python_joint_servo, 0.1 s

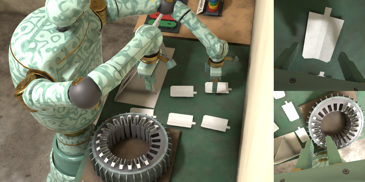R joints 129 18 -98 98 -94 109 -138, 410 -37 368, 0 0 -100, 0 -100 0, 26. L joints 89 44 -112 66 117 -74 59, 552 371 23, 0 0 -100, 28 -96 0, 82. Torso joints 342. Base. Camera 824 -1023 1448, -30 63 -72, 93 37 -6
right.servo_j([2.255, 0.320, -1.704, 1.704, -1.637, 1.895, -2.406])
right.gripper.move(0.026)
left.servo_j([1.550, 0.769, -1.952, 1.153, 2.039, -1.288, 1.023])
left.gripper.move(0.082)
torso.move(0.342)
base.move(0.000, 0.000, 0.000)

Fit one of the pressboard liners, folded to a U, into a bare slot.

right.servo_j([2.255, 0.320, -1.704, 1.705, -1.637, 1.895, -2.406])
left.servo_j([1.491, 0.746, -1.937, 1.095, 2.026, -1.239, 0.985])
left.gripper.move(0.078)
